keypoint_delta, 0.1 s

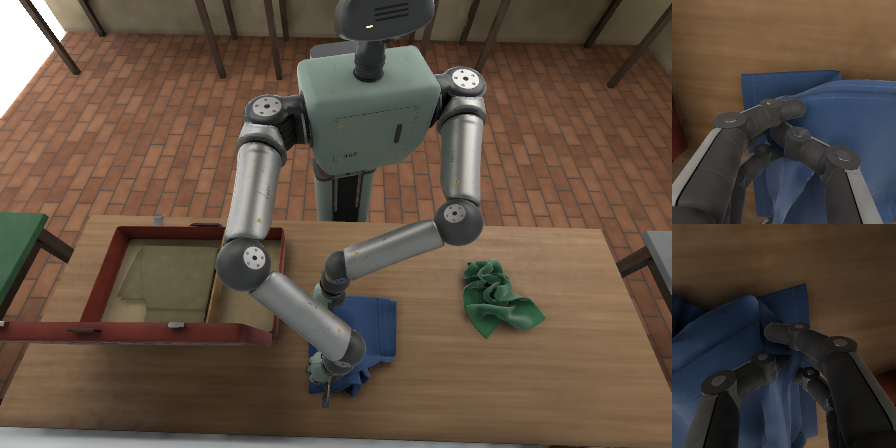R -32 1049 132, -20 98 -2, -98 -20 3, 1, tips 0 -3 141, 23 -6 140, 0 16 148, -23 5 145. L -25 1045 329, -13 99 1, 99 13 -3, 0, tips 0 -3 139, 23 8 139, 0 -16 148, -23 1 143. Base. Camera 1100, 1 86 51, 100 -1 0

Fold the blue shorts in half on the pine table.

R495513500492498501501499501t500510493i500509503m500486494r500497497 L495514501498500500498500500t500495495i500490503m500516493r500498499 B500500500
